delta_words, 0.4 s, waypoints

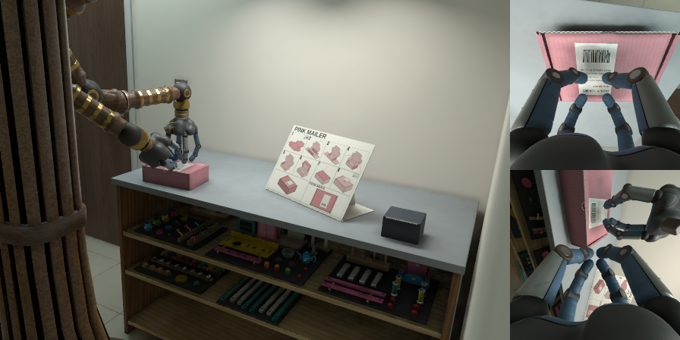R -308 477 1665, 34 52 78, 79 -61 5, 14, tips 0 -17 179, 17 0 179, 0 16 179, -17 0 179. L -295 520 1850, 0 100 0, -93 0 -36, 50, tips 0 32 179, 32 0 179, 0 -37 181, -35 0 180. Base. Camera 1447, 1 29 96, 100 -4 0

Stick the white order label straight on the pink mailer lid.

R right 78 up 29 near 50 tipnear 8 tipleft 3 close 1i500500500m499500500r500500501 L left 15 near 37 tipaway 0 close 5t500500500i500500500m500505498r502499499 B500499500
